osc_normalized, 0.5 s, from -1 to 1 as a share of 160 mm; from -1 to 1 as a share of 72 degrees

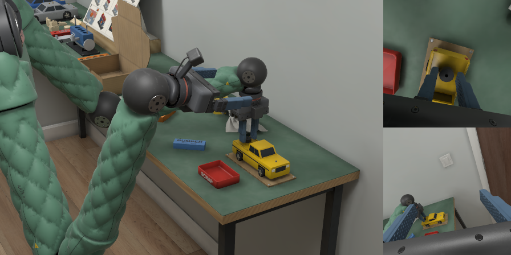R 536 -465 442, 92 33 -20, 29 -93 -21, 110. L 792 -11 74, -1 1 -100, 97 25 -1, 32. Base. Camera 71 -1605 935, 29 85 -43, 95 -32 0

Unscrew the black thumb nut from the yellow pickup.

[0.004, 0.008, 0.001, 0.000, 0.000, 0.000, -1.00, 0.016, 0.001, -0.004, -0.005, 0.000, -0.701, 0.40, 0.000, 0.000, 0.000]
